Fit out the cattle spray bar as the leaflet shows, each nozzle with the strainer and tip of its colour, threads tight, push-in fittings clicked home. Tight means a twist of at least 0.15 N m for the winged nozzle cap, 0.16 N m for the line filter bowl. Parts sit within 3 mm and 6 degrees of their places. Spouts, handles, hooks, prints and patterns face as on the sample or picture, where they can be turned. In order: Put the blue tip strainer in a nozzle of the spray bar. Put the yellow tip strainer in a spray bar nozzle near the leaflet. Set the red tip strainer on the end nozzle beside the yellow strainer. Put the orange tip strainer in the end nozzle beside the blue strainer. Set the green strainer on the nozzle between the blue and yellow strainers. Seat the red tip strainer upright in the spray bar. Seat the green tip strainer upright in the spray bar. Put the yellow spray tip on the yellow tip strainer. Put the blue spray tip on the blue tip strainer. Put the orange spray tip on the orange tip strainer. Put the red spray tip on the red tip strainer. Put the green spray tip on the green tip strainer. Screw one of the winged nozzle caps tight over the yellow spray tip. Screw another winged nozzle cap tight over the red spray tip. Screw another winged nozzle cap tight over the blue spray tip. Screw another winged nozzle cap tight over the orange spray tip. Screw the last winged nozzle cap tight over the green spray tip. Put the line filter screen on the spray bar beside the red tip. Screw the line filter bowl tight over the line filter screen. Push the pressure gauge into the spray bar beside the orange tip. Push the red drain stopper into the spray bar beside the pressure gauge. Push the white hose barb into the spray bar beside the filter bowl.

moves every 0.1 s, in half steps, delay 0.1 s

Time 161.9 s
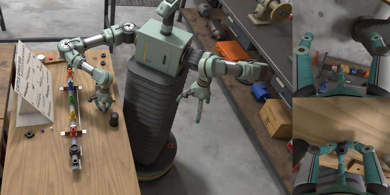C545 R478815534500600500488500599028t500479646i520511646m481511646e422747576 L587736477500600500411500545142t500582647i571459647m429459647e652693500

R493424497500494500500
R486398491500490500500
R473384479500486500500
R458384468500486500500
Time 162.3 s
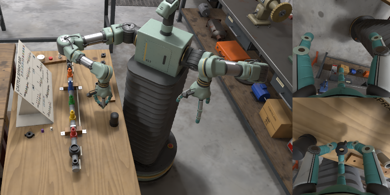C545 R476802533500600500484500599028t500479646i520511646m481511646e422740576 L587736477500600500411500545142t500582647i571459647m429459647e652693500

R440398454500486500500
R426414443500486500500
R411438434500486500500
R404456427500486500500
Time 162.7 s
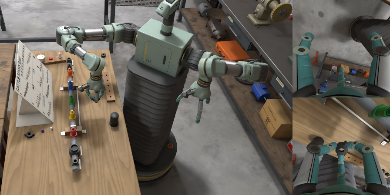C545 R466785524500600500476500597028t500479646i520511646m481511646e421727578 L587736477500600500411500545142t500582647i571459647m429459647e652693500

R399474424500486500500
R400488422498486500500
R408500428498486500500
R420510438498488500500
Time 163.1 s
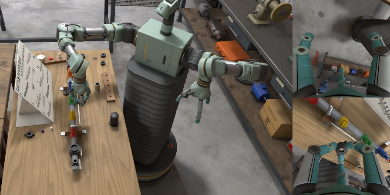C545 R448781510501600500468500595028t500479646i520511646m481511646e422721576 L587736477500600500411500545142t500582647i571459647m429459647e652693500

R446520461498492502500
R474524483
R493518497498498502500
hold
